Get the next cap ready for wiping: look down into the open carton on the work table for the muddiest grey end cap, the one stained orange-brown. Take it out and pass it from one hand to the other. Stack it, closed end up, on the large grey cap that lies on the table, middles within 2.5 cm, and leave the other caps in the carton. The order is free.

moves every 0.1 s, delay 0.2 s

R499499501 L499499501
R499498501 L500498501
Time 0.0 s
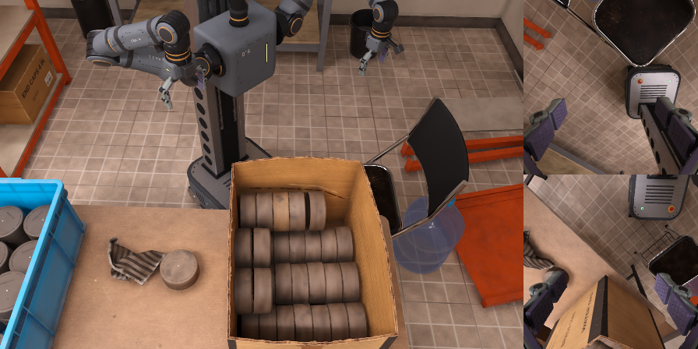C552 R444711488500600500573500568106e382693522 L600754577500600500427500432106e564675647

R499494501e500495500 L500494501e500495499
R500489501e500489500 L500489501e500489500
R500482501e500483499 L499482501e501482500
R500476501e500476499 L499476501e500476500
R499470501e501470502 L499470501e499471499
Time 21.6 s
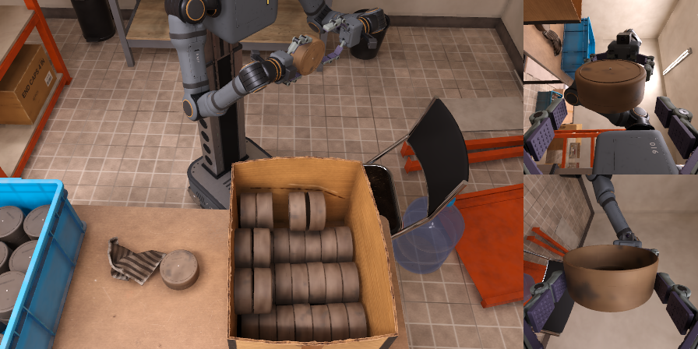C552 R530699519564526573519403518104e448741513 L545700534421500439500400500106e556738633

L485499488
L489499492500500500500
L493499495
L495499497
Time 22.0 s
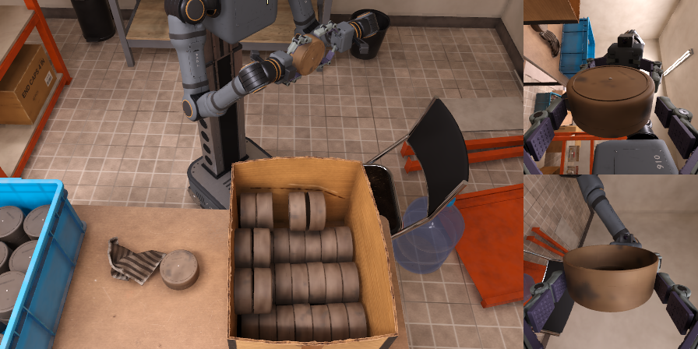C552 R530699519564526573519403517104e448741513 L538700528421500439500400500106e544744619

L496499498
hold
L498499500
hold
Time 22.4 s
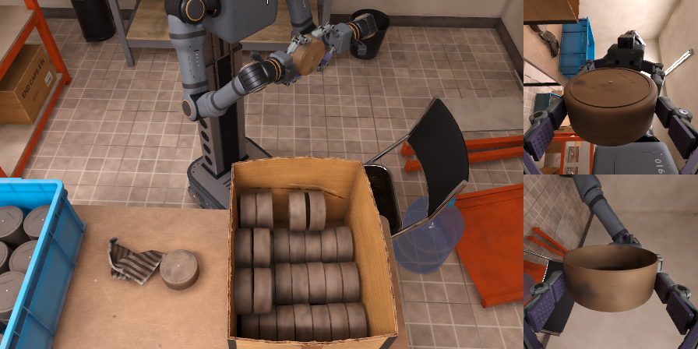C552 R530699519564526573519403517104e447741513 L537700526421500439500400500106e540745615

hold
L499499501500500500490
L499499501500500500490
L499499501500500500490
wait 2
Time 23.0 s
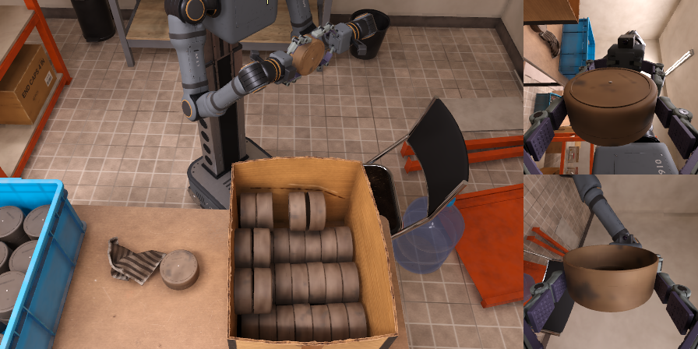C552 R530699519564526573519403517104e447741513 L537700526421500438500400500106e540745614

hold
hold
hold
hold
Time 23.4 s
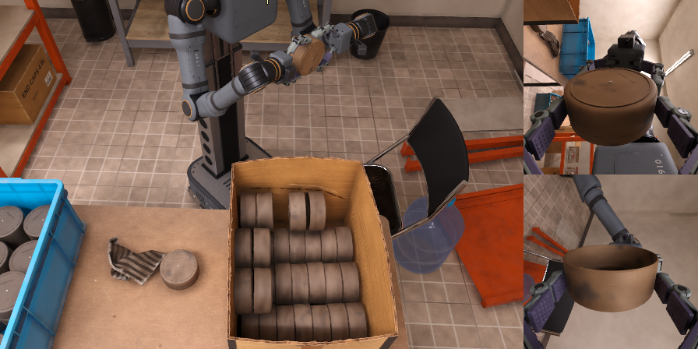C552 R530699519564526573519403517104e447741513 L537700526421500438500400500105e540745615

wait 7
R500499502500500500510
hold
hold
hold
hold
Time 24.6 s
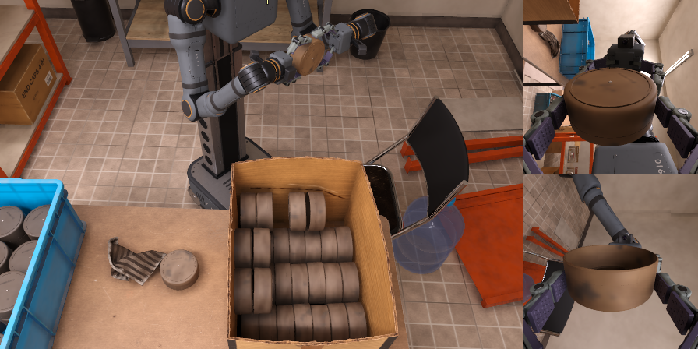C552 R530699519564526573519403517106e447741513 L537700526421500439500400500105e540745615

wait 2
R497498499
R493497496
R488495490
R483495483500501500500
R481499476502505501500
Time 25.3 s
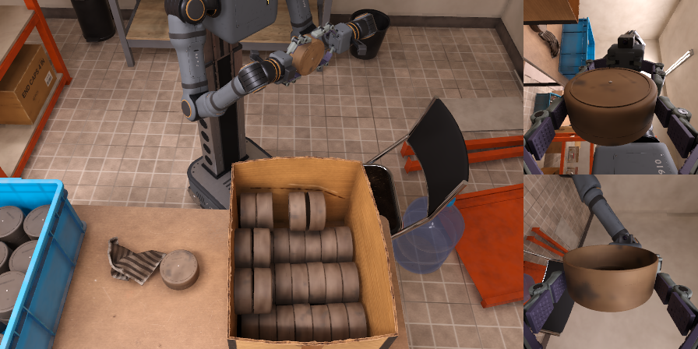C552 R530699518564526573519403517106e446740512 L537700526421500439500400500105e540745614

R483505471504511503500
R487517466506519505500 L499501500498500499500
R493528462507526507500 L500502499497500497500
R496540460508531509500 L501505498494499495500
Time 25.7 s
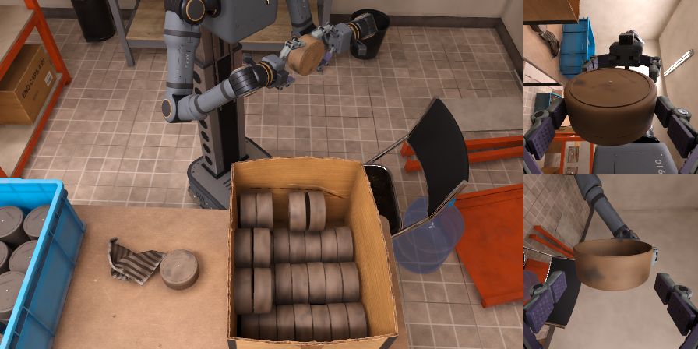C552 R524698511567526570521403515106e430734502 L537700526421500439500400500105e540745614

R498549459508534510500 L502508497491499492500
R496557459507536510500 L503511496488498490500
R493563460507537510500 L504513495486498488500
R487566464507538508500 L504514494485498486500
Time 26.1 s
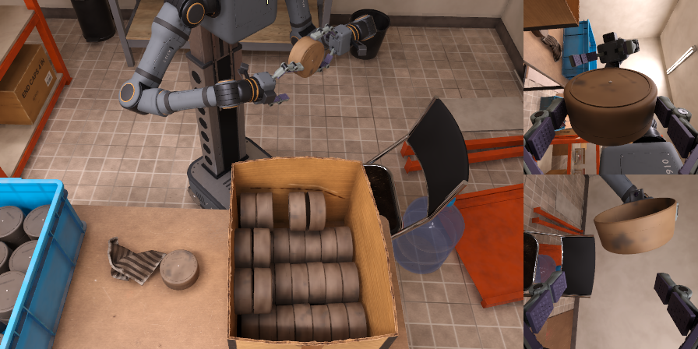C552 R523709499583527549532405498106e403717499 L537702525421501438495400505105e539746614

R482566467508538506500 L504515494484499485500
R476563472510537503500 L504514494484499486500
R472559475511535500500 L503514494485499486500
R467554478513534496500 L503513495485499486500
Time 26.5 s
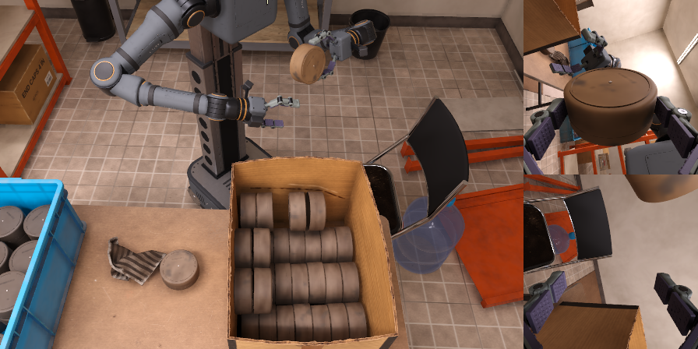C552 R520730486593532516535410476106e389699499 L538706523423502437481404521105e537746613

R463551480515534494500 L502513495485499486500
R459549481516535492500 L502514495485499486500
R456548482517535491500 L502514495484499485500
R454547482518534489500 L502514495484499485500
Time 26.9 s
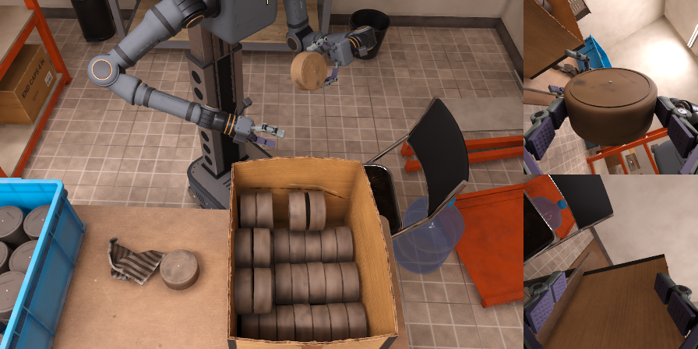C552 R511748478594530484519414453106e384705511 L539711521424503436466413537105e535746612

R454546482518532487500 L502513495484499485500
R455545481518531485500 L502513494485499485500
R457545480518531484500 L502513494485500485500
R458543477518531483500 L502514495485500485500
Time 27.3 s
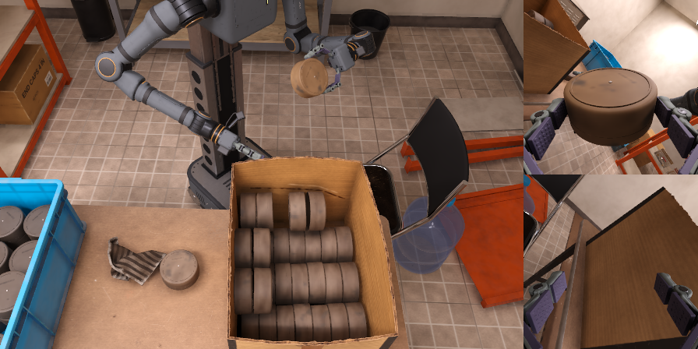C552 R497763471585526454488425435106e383715531 L540716518425504434453428550105e533746612

R459541472517531482500 L501514495484500485500
R459538466515531481500 L501514495484500485500
R458535460514531480500 L500514495485500485500
R456531454512531480500 L500514495485500485500
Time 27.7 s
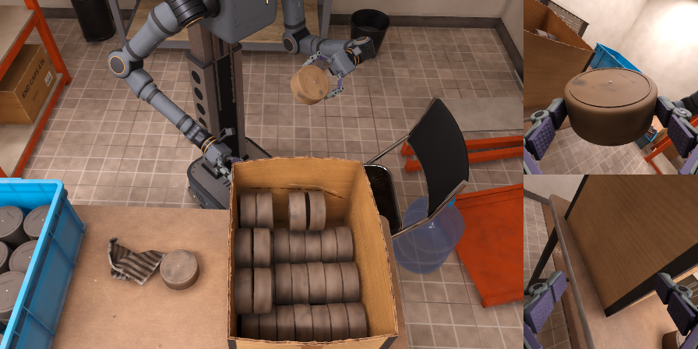C552 R484777464570522432453444432106e388724545 L540721516425505434442446561105e532747610

R454527449510532480500 L499514495485500485500
R451522445508532481500 L499515495485501485500
R449518443507532482500 L498515495485501484500
R446513443505531484500 L498514496486501485500
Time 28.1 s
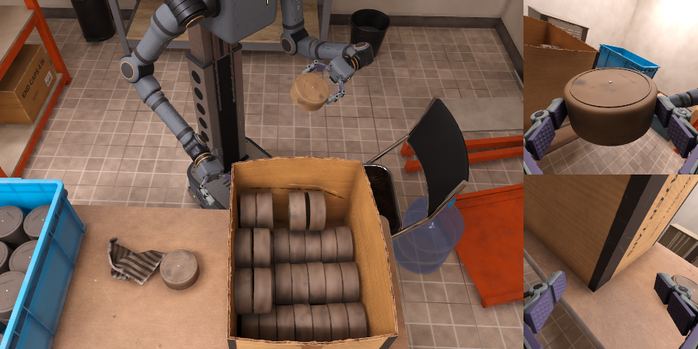C552 R470787450549520415422467447106e395730546 L540726514426506433435468569105e530747610

R445509444504531485500 L498513497488501487500
R446505449502529487500 L499510498490501490500
R451502455502526488500 L499507499493500493500
R460500465501521491500 L500504500496500495500
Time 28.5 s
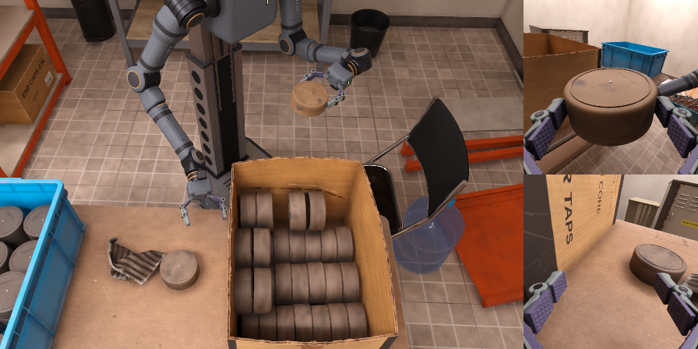C552 R453793431523519404404487475106e400734538 L540730512427508433432491573105e528747608

R470499474501516494500
R482498485500510497500 L500500502499500499500
R491497492
R497497497500503499500
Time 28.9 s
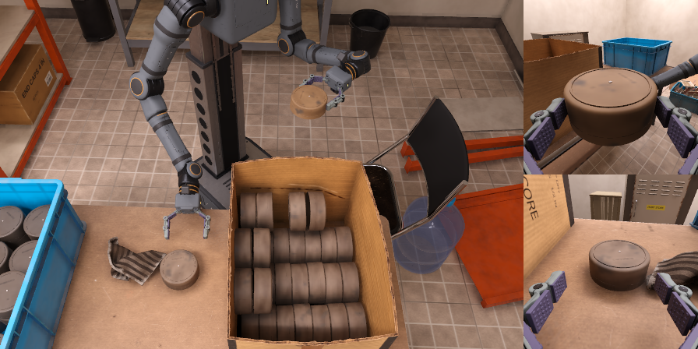C552 R439794419501519402400499499106e404735531 L540733512427509432432500573105e527747608

hold
hold
hold
hold
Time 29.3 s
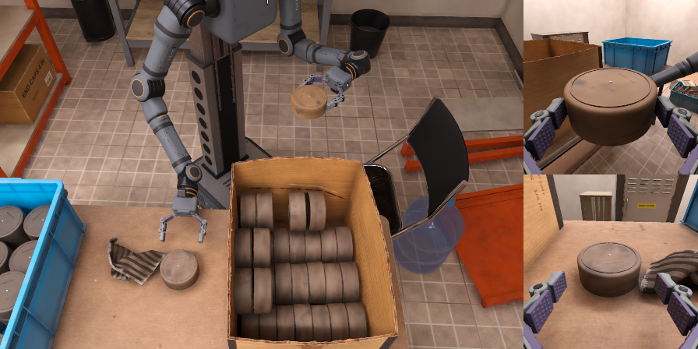C552 R437794417496519402400500504106e405736529 L540733512427509432432500573105e527747608

hold
R501498501 L501498502
hold
hold
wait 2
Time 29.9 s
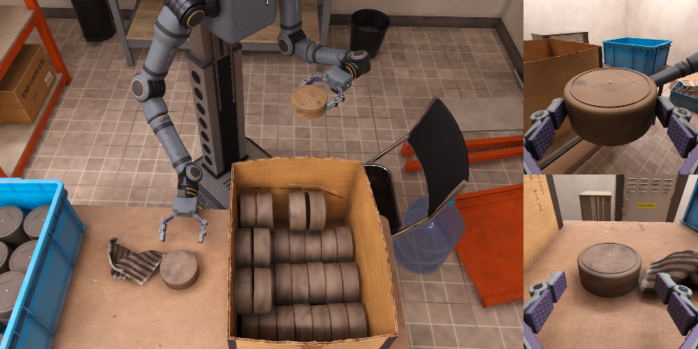C552 R437794417496519402400500504106e405736529 L540733512427509432432500573105e527747608

R500501499
R500503496
R500507490
R500510486
R500513482
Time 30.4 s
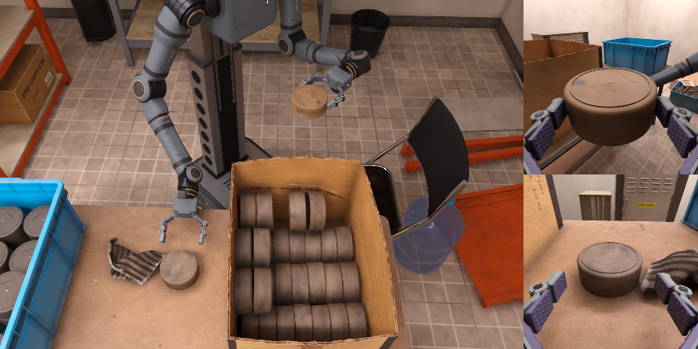C552 R437795416496519402400500504106e406736529 L540732512427509432432500573105e528747608

R500514481
R500512482
R500509485
R500504487
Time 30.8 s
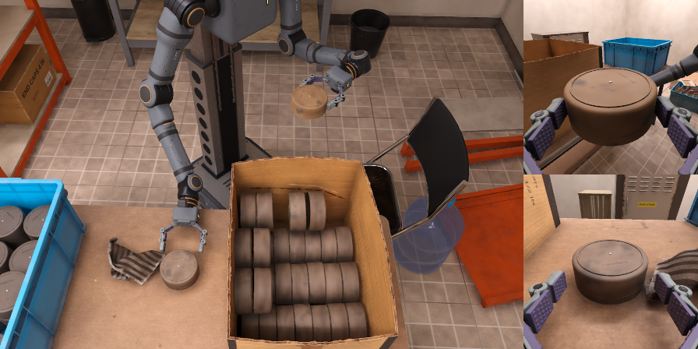C552 R437799410496519402400500504106e412738525 L540733512427509432432500573105e528747608

R499501489
R499500491
R499500493
R500499495
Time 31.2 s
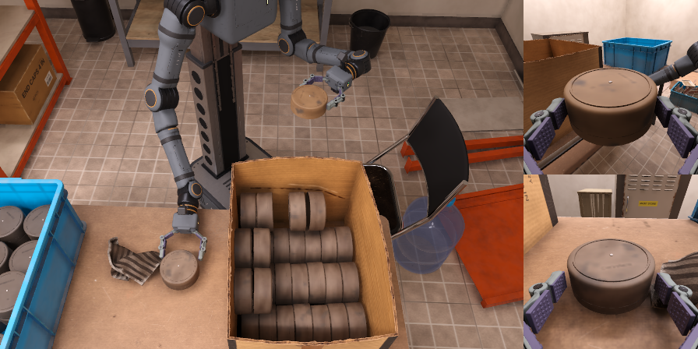C552 R437801405496519402400500504106e417739521 L540733512427509432432500573105e528747608

R500499496
hold
hold
hold
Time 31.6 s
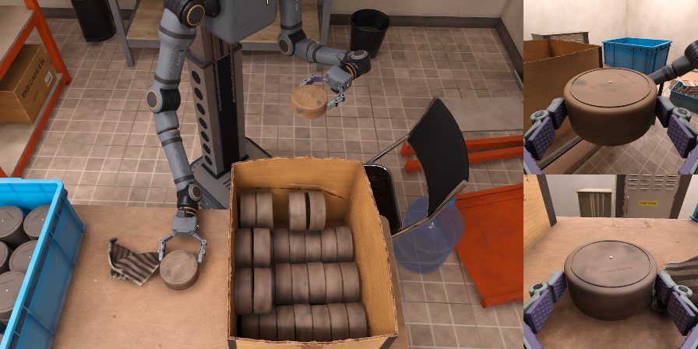C552 R437801403496519402400500504106e418739519 L540733512427509432432500573105e528747608

R500498501500500500490
R500498501500500500482
hold
hold
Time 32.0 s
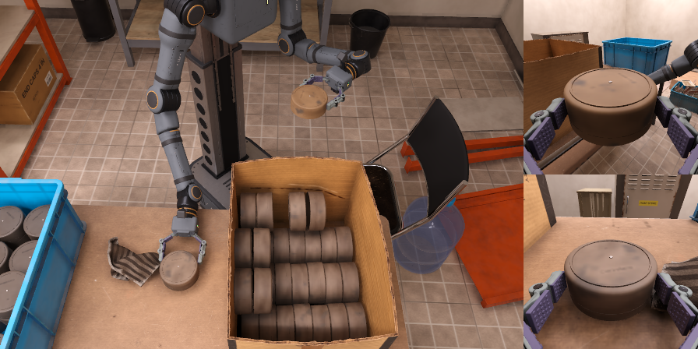C552 R437801403496519402400500504106e419739518 L540733512427509432432500573105e528747608

hold
hold
hold
hold
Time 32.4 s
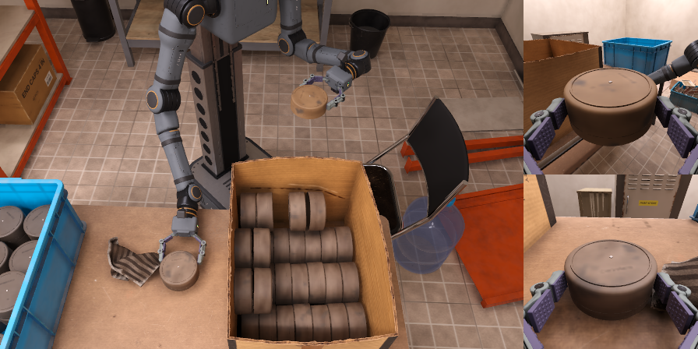C552 R437801403496520402400500504104e419739518 L540733512427509432432500573105e528747608

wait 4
R500495503
R500492504499499500500
R501487508498499500500
R501484514497499501500
R504481524496498501500
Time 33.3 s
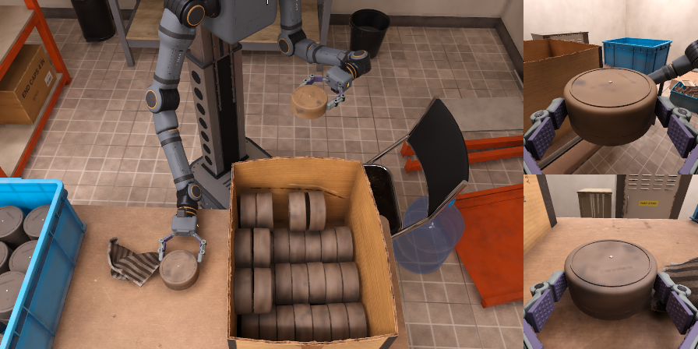C552 R437800403496519402400500504104e418739519 L540733512427509432432500573105e528747608

R506482535496496501500
R510484547496493501500
R514487556497491501500
R517488563497490501500
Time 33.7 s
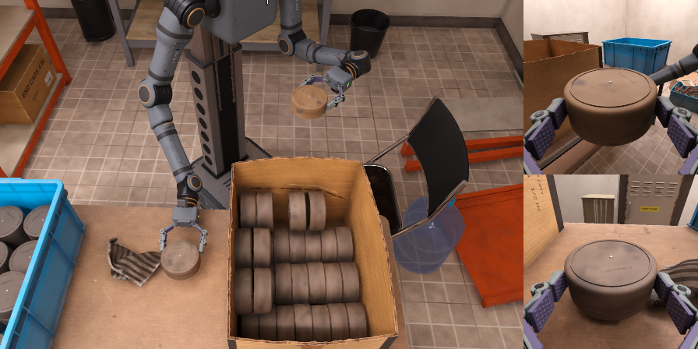C552 R438795411499516401400500501104e411738524 L540733512427508432432500573105e528747608

R519488566498490500500
R521485566499490500500
R523483565500489499500
R526479563500489499500
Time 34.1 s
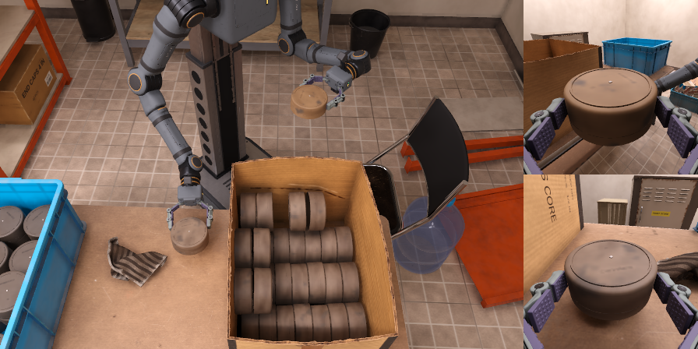C552 R444792430509515401400499491104e401735537 L540733512427508432432500573105e528747608

R529477561500488499500
R534473558501488499500
R538471554501487499500
R543469549501486499500
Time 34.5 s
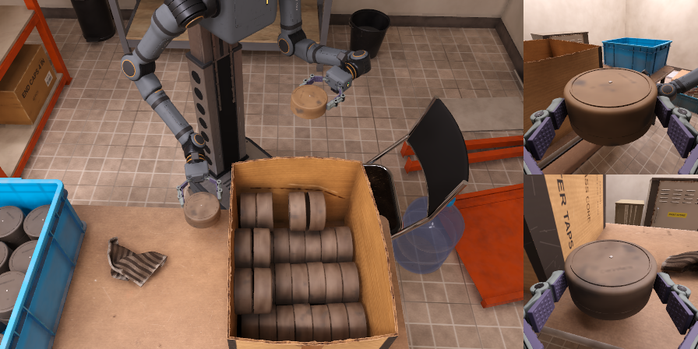C552 R452786450520516403402499480104e395730550 L540733512427508432432500573105e528747608

R547468544500485499500
R551468538500484499500
R555468533500483500500
R558469529500481500500
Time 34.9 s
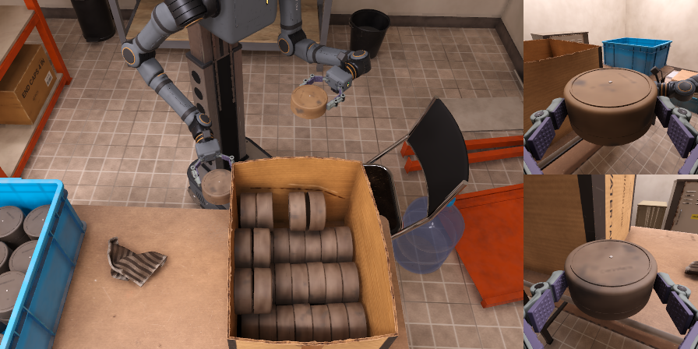C552 R466777466534517407406501466104e393726563 L540733512427508432432500573105e528747608

R561470525500479501500
R563472523499477501500
R565474522499476500500
R565477521499475500500
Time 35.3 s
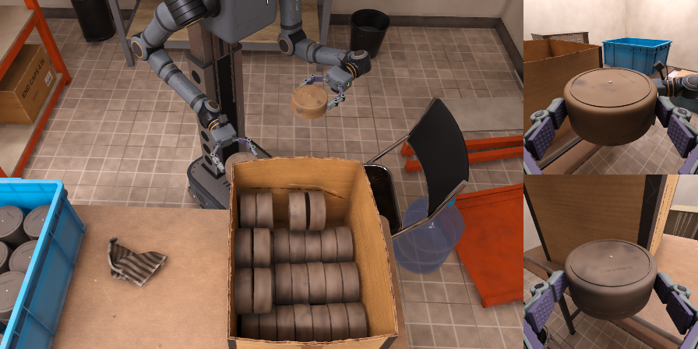C552 R484768475551518416414500448104e399726573 L540733512427508432432500573105e528747608

R563480522500475500500
R560481522500474499500
R556483523501473499500
R551484524501473499500
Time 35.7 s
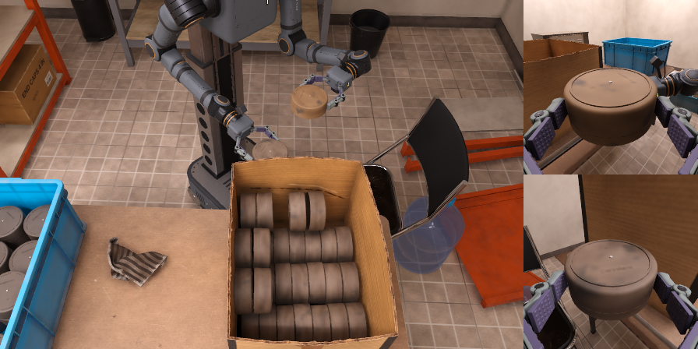C552 R504761481570517431430499428104e409730578 L540733512427508432432500573105e528747608

R546485526501473499500
R540486527500473498500
R535487528500473498500
R528488529500473498500
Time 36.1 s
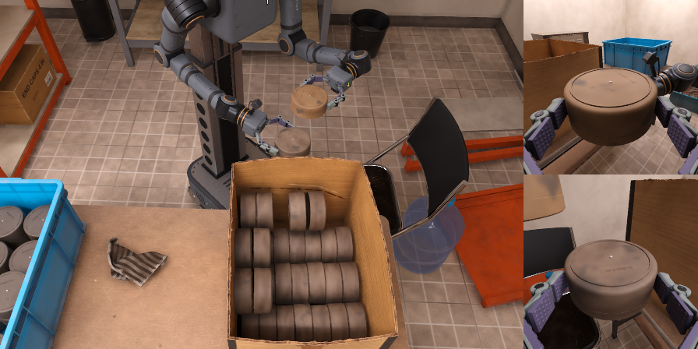C552 R521756489587517454453501412104e416735576 L540733512427508432432500573105e528747608

R521488529500473499500
R514489529500474499500
R509489529500474499500
R504490527500476499500
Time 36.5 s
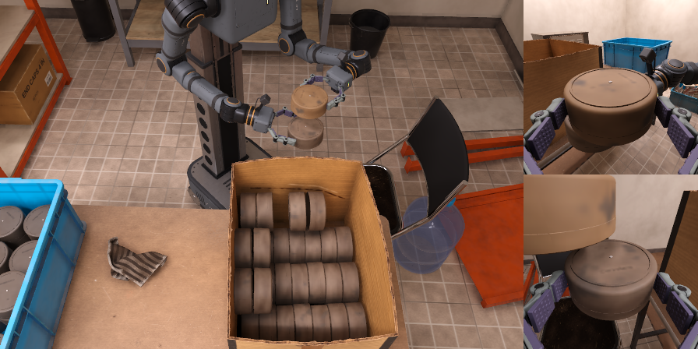C552 R530752498597516480480501402104e419739569 L540733512427508432432500573105e528747608

R501490523499478500500
R498493518499483500500 L499501501
R498494513499488500500 L499503501
R498497508 L499507501
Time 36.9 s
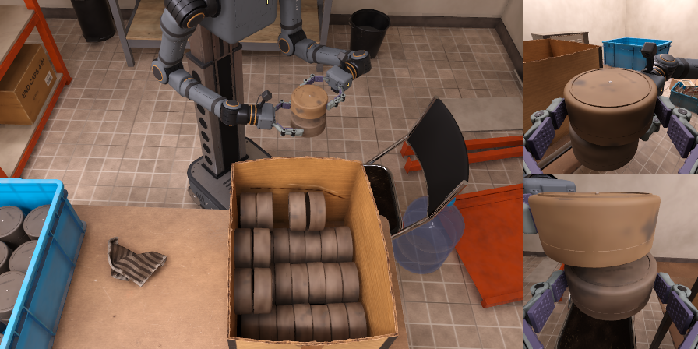C552 R531749506599515506506501400104e416741560 L540733512427508432432500573105e528747608

L499510501
L500511501
R499499501500499500500 L500511501
R499499501 L500509501
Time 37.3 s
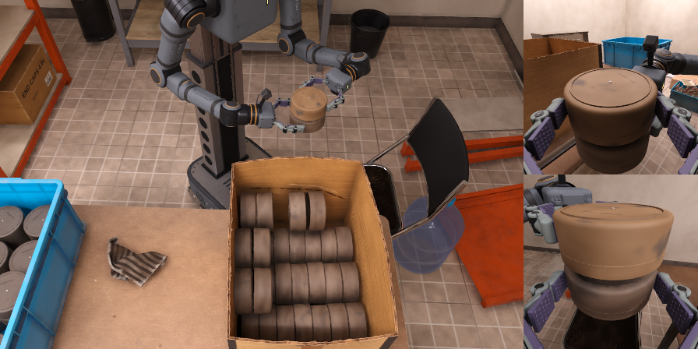C552 R531748508598515513513500401104e415741556 L540735512427508432432500573105e527747609

L499507501
R500499501500500499500 L499504501
L499503501
hold
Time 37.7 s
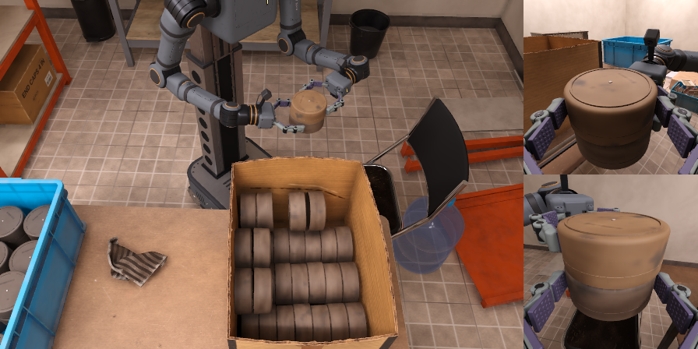C552 R530749508598516514514500401104e414741555 L540738512427508432432499573105e527747609

hold
R500496501 L499502501500500499510
hold
hold
hold
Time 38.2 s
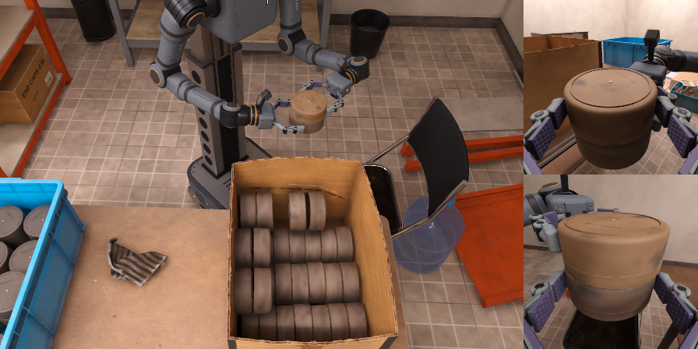C552 R530749508598515514514500401104e415741555 L540738512427507432432499573105e527747609

hold
hold
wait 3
L501499502
R499499501 L503499504
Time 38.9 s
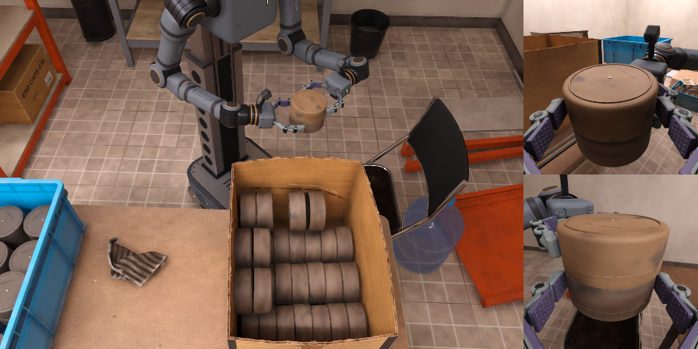C552 R531748508598515514514500401104e415741555 L540739512427508432432500573106e527747609

R497499499500502500500 L507498507
R495498496500504499500 L510498511
R490498492499507499500 L515497516
R486497487499510499500 L519496520
